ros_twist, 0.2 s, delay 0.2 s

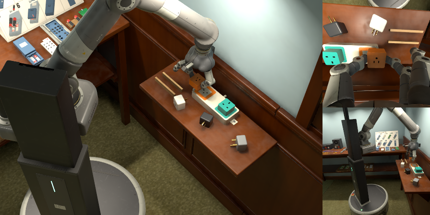R 360 -447 102, 2 4 -100, 59 80 4, 42, tips 0 -34 175, 30 100 175, 0 32 178, -30 103 173. Base. Camera -958 -581 1652, 59 13 -80, 22 -98 1

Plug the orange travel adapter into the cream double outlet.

twist: {linear: {x: 0.005, y: -0.042, z: -0.022}, angular: {x: 0.01, y: 0.01, z: -0.02}}
gripper: {position: 0.027}
thumb: {thumb_x: 0.000, thumb_y: 0.000, thumb_z: 0.000}
index: {index_x: 0.000, index_y: -0.006, index_z: 0.000}
middle: {middle_x: 0.000, middle_y: 0.000, middle_z: 0.000}
ring: {ring_x: 0.000, ring_y: -0.016, ring_z: 0.007}
cmd_vel: {linear: {x: 0.000, y: 0.000}, angular: {z: 0.00}}
